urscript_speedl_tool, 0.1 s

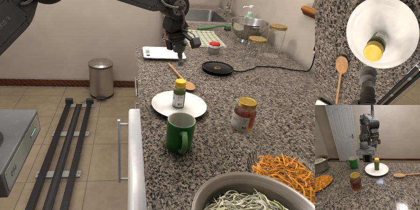R 100 340 850, 23 97 12, -67 25 -70, 40. Base. Camera 510, 3 51 86, 100 -6 0

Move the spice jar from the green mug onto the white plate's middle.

speedl(in_tool([0.000, 0.006, -0.148, 0.67, 0.25, -0.01]), a=5)
rq_move(0)
set_base([0.000, 0.000, 0.00])
